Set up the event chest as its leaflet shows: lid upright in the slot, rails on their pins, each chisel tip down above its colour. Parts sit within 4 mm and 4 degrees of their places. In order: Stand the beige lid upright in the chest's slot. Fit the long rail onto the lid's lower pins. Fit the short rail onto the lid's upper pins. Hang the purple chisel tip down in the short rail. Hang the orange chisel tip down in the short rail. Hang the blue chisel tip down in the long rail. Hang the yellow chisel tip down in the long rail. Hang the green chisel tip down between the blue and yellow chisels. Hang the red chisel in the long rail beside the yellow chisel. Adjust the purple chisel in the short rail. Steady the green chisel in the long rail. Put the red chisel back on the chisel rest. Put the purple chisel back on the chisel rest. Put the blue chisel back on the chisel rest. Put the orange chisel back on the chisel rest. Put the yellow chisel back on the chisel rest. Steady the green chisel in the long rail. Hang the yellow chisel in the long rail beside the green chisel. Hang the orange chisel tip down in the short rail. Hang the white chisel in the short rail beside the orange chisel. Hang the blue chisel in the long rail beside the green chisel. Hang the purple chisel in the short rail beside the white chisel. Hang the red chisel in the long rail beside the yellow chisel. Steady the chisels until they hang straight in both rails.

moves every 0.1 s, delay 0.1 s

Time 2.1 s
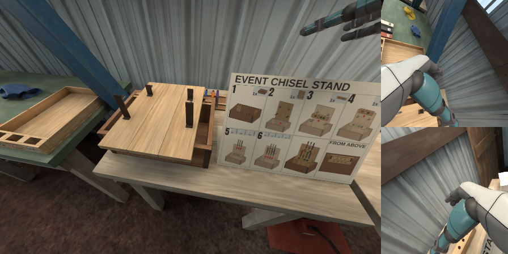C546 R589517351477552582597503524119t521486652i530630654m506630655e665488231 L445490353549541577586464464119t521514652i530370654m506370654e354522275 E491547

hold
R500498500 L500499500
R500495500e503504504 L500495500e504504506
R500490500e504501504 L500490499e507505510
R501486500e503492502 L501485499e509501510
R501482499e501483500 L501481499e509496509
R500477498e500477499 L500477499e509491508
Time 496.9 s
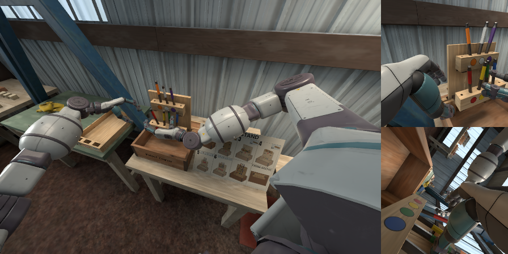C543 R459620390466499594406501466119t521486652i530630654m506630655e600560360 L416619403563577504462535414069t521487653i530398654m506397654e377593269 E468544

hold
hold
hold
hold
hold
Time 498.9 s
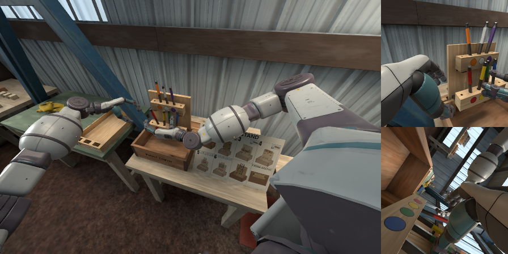C543 R459620390466499594406501466119t521486652i530630654m506630655e600560360 L416619403563577504462535414069t521487653i530398654m506397654e377593269 E468544

hold
hold
hold
hold
hold
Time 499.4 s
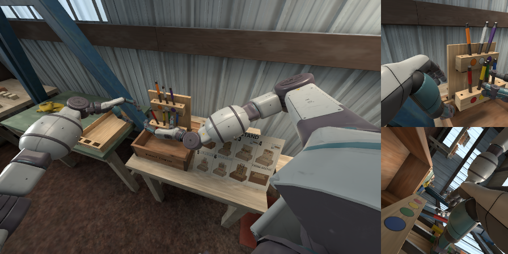C543 R459620390466499594406501466119t521486652i530630654m506630655e600560360 L416619403563577504462535414069t521487653i530398654m506397654e377593269 E468544

hold
hold
hold
hold
hold
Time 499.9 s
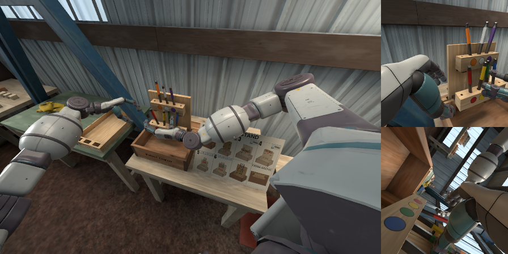C543 R459620390466499594406501466119t521486652i530630654m506630655e600560360 L416619403563577504462535414069t521487653i530398654m506397654e377593269 E468544

hold
hold
hold
hold
hold
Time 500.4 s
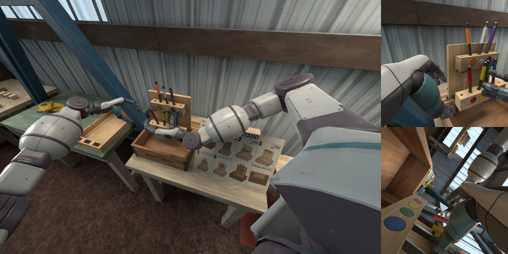C543 R459620390466499594406501466119t521486652i530630654m506630655e600560360 L416619403563577504462535414069t521487653i530398654m506397654e377593269 E468544

hold
hold
hold
hold
hold
hold
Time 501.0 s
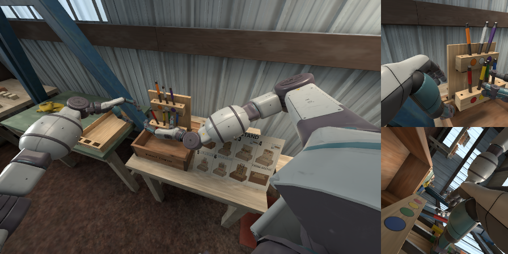C543 R459620390466499594406501466119t521486652i530630654m506630655e600560360 L416619403563577504462535414069t521487653i530398654m506397654e377593269 E468544

hold
hold
hold
hold
hold
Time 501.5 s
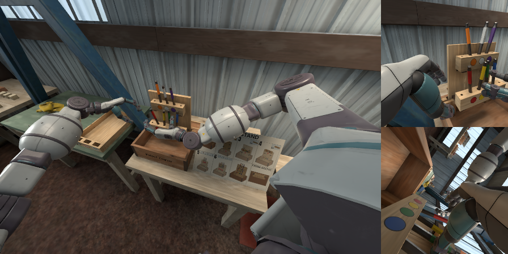C543 R459620390466499594406501466119t521486652i530630654m506630655e600560360 L416619403563577504462535414069t521487653i530398654m506397654e377593269 E468544

hold
hold
hold
hold
hold
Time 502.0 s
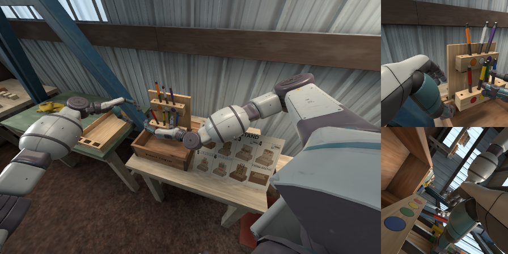C543 R459620390466499594406501466119t521486652i530630654m506630655e600560360 L416619403563577504462535414069t521487653i530398654m506397654e377593269 E468544

hold
hold
hold
hold
hold
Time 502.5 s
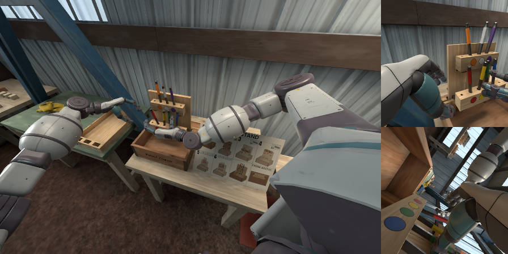C543 R459620390466499594406501466119t521486652i530630654m506630655e600560360 L416619403563577504462535414069t521487653i530398654m506397654e377593269 E468544

hold
hold
hold
hold
hold
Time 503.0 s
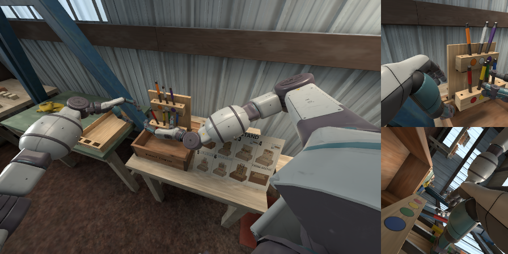C543 R459620390466499594406501466119t521486652i530630654m506630655e600560360 L416619403563577504462535414069t521487653i530398654m506397654e377593269 E468544

hold
hold
hold
hold
hold
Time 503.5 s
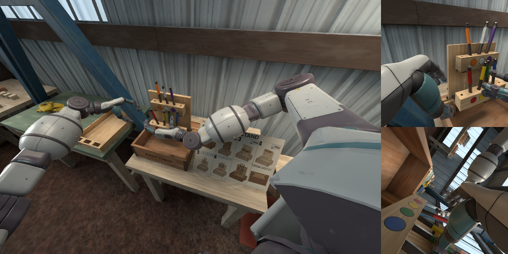C543 R459620390466499594406501466119t521486652i530630654m506630655e600560360 L416619403563577504462535414069t521487653i530398654m506397654e377593269 E468544

hold
hold
hold
hold
hold
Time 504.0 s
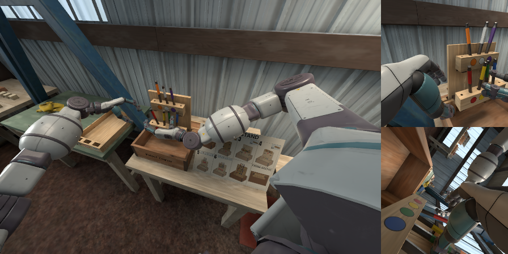C543 R459620390466499594406501466119t521486652i530630654m506630655e600560360 L416619403563577504462535414069t521487653i530398654m506397654e377593269 E468544

hold
hold
hold
hold
hold
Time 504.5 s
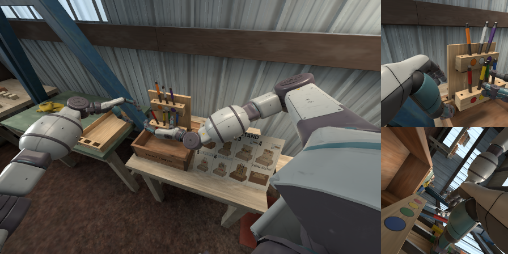C543 R459620390466499594406501466119t521486652i530630654m506630655e600560360 L416619403563577504462535414069t521487653i530398654m506397654e377593269 E468544

hold
hold
hold
hold
hold
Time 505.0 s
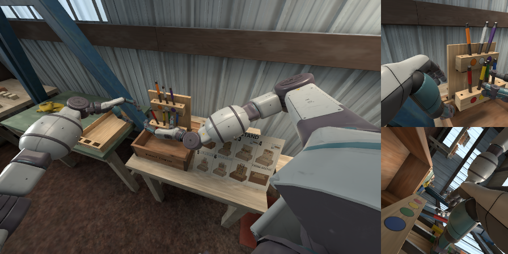C543 R459620390466499594406501466119t521486652i530630654m506630655e600560360 L416619403563577504462535414069t521487653i530398654m506397654e377593269 E468544

hold
hold
hold
hold
hold
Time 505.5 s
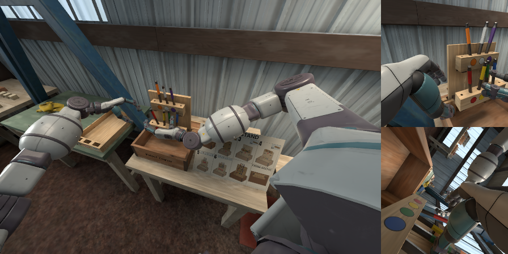C543 R459620390466499594406501466119t521486652i530630654m506630655e600560360 L416619403563577504462535414069t521487653i530398654m506397654e377593269 E468544

hold
hold
hold
hold
hold
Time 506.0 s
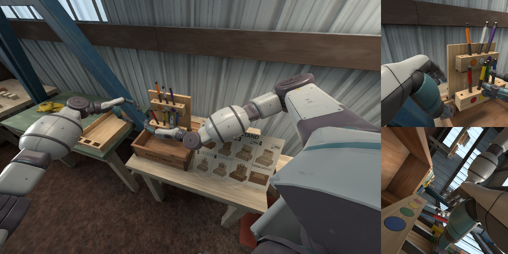C543 R459620390466499594406501466119t521486652i530630654m506630655e600560360 L416619403563577504462535414069t521487653i530398654m506397654e377593269 E468544

hold
hold
hold
hold
hold
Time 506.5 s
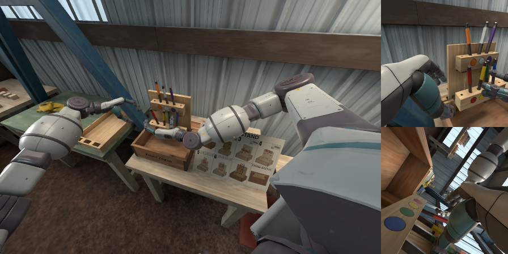C543 R459620390466499594406501466119t521486652i530630654m506630655e600560360 L416619403563577504462535414069t521487653i530398654m506397654e377593269 E468544

hold
hold
hold
hold
hold
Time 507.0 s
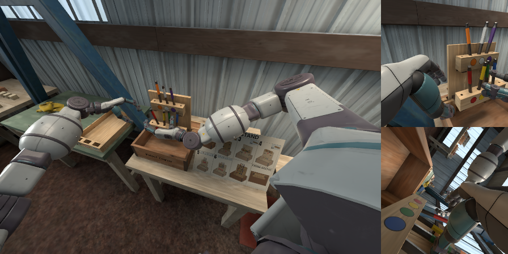C543 R459620390466499594406501466119t521486652i530630654m506630655e600560360 L416619403563577504462535414069t521487653i530398654m506397654e377593269 E468544

hold
hold
hold
hold
hold
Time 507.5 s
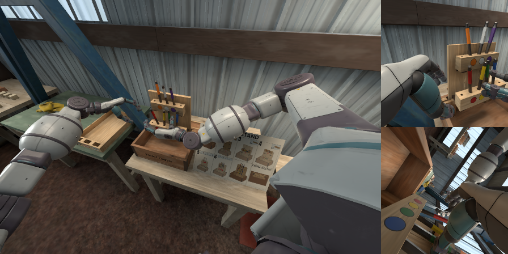C543 R459620390466499594406501466119t521486652i530630654m506630655e600560360 L416619403563577504462535414069t521487653i530398654m506397654e377593269 E468544

hold
hold
hold
hold
hold
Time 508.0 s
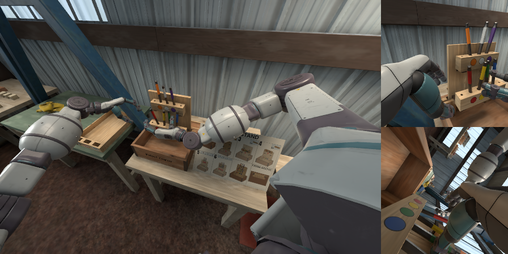C543 R459620390466499594406501466119t521486652i530630654m506630655e600560360 L416619403563577504462535414069t521487653i530398654m506397654e377593269 E468544

hold
hold
hold
hold
hold
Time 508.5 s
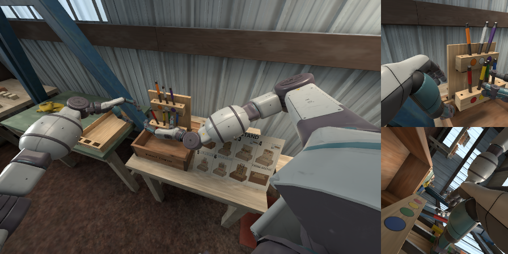C543 R459620390466499594406501466119t521486652i530630654m506630655e600560360 L416619403563577504462535414069t521487653i530398654m506397654e377593269 E468544

hold
hold
hold
hold
hold
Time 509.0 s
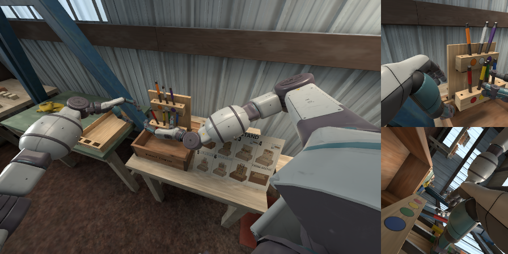C543 R459620390466499594406501466119t521486652i530630654m506630655e600560360 L416619403563577504462535414069t521487653i530398654m506397654e377593269 E468544

hold
hold
hold
hold
hold
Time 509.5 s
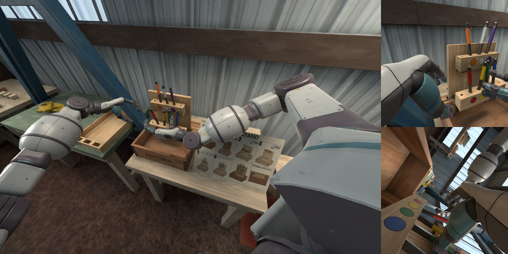C543 R459620390466499594406501466119t521486652i530630654m506630655e600560360 L416619403563577504462535414069t521487653i530398654m506397654e377593269 E468544

hold
hold
hold
hold
hold
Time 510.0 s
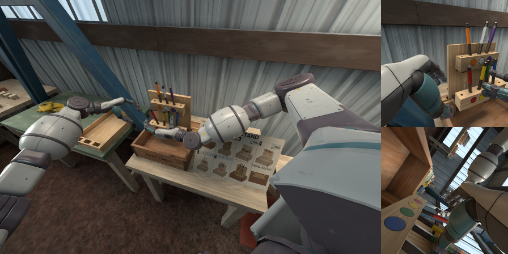C543 R459620390466499594406501466119t521486652i530630654m506630655e600560360 L416619403563577504462535414069t521487653i530398654m506397654e377593269 E468544

hold
hold
hold
hold
hold
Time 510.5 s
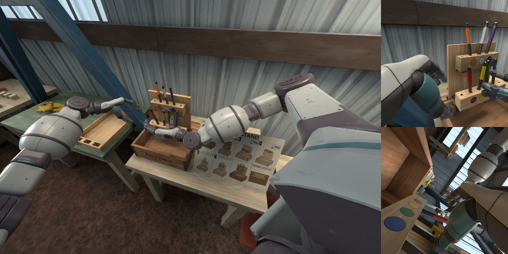C543 R459620390466499594406501466119t521486652i530630654m506630655e600560360 L416619403563577504462535414069t521487653i530398654m506397654e377593269 E468544

hold
hold
hold
hold
hold
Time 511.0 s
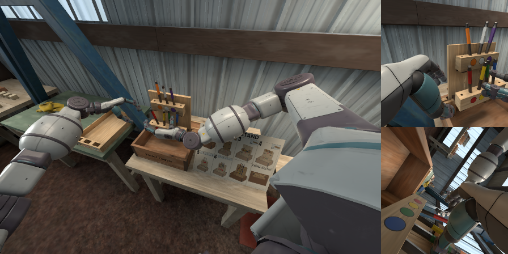C543 R459620390466499594406501466119t521486652i530630654m506630655e600560360 L416619403563577504462535414069t521487653i530398654m506397654e377593269 E468544

hold
hold
hold
hold
hold
hold
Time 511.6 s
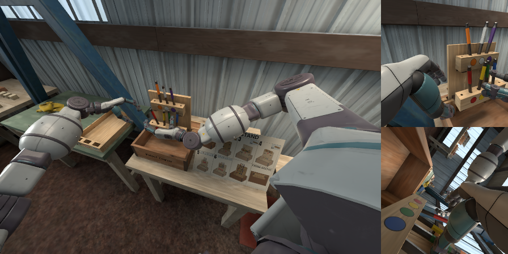C543 R459620390466499594406501466119t521486652i530630654m506630655e600560360 L416619403563577504462535414069t521487653i530398654m506397654e377593269 E468544

hold
hold
hold
hold
hold
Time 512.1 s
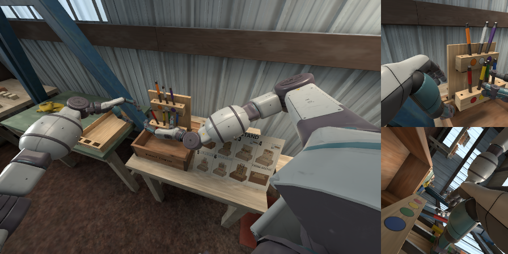C543 R459620390466499594406501466119t521486652i530630654m506630655e600560360 L416619403563577504462535414069t521487653i530398654m506397654e377593269 E468544

hold
hold
hold
hold
hold
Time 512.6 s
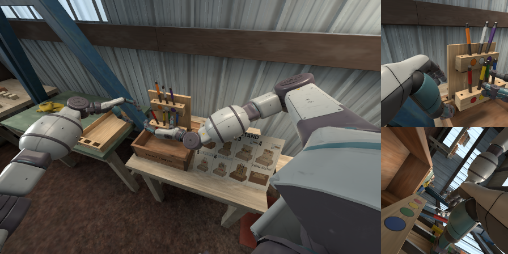C543 R459620390466499594406501466119t521486652i530630654m506630655e600560360 L416619403563577504462535414069t521487653i530398654m506397654e377593269 E468544

hold
hold
hold
hold
hold
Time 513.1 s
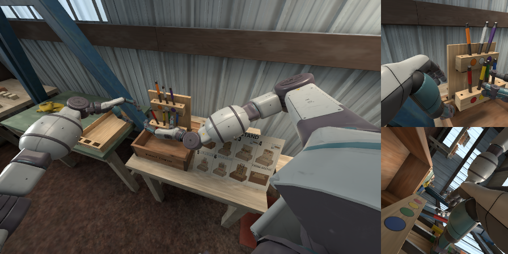C543 R459620390466499594406501466119t521486652i530630654m506630655e600560360 L416619403563577504462535414069t521487653i530398654m506397654e377593269 E468544

hold
hold
hold
hold
hold
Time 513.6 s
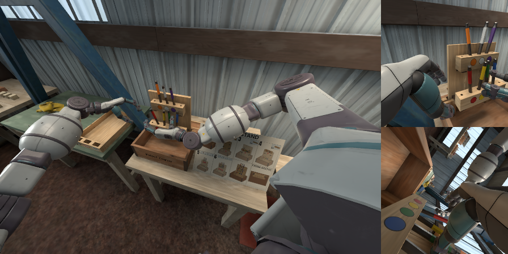C543 R459620390466499594406501466119t521486652i530630654m506630655e600560360 L416619403563577504462535414069t521487653i530398654m506397654e377593269 E468544

hold
hold
hold
hold
hold
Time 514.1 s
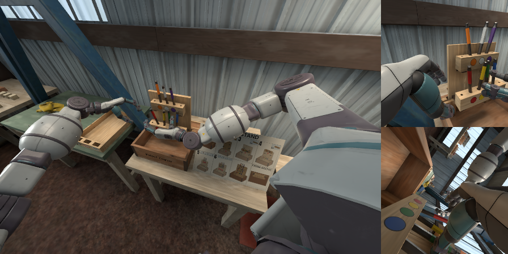C543 R459620390466499594406501466119t521486652i530630654m506630655e600560360 L416619403563577504462535414069t521487653i530398654m506397654e377593269 E468544

hold
hold
hold
hold
hold
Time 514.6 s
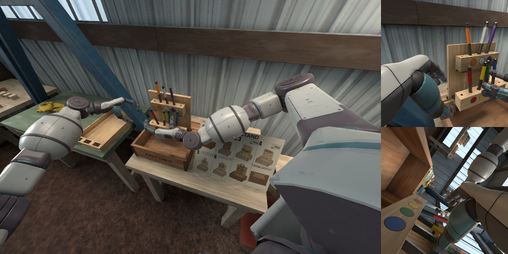C543 R459620390466499594406501466119t521486652i530630654m506630655e600560360 L416619403563577504462535414069t521487653i530398654m506397654e377593269 E468544

hold
hold
hold
hold
hold
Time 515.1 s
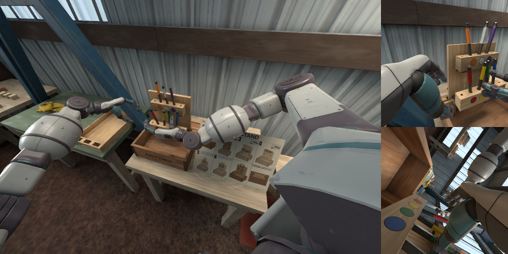C543 R459620390466499594406501466119t521486652i530630654m506630655e600560360 L416619403563577504462535414069t521487653i530398654m506397654e377593269 E468544

hold
hold
hold
hold
hold
